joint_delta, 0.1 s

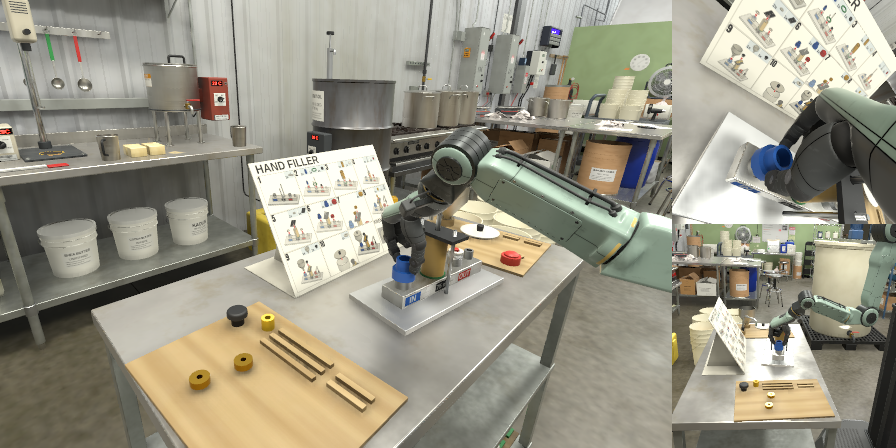R joints -16 0 111 -23 -81 21, 553 64 103, -4 -16 -99, 98 -18 -1, 18, tips 21 30 149, 20 82 150, 8 52 89, -14 48 80. Torso joints 789. Base. Camera 121 613 437, 71 -60 -36, -64 -77 3

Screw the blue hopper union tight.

R503498503505502494498t498501499i499500499m499500500r500500500
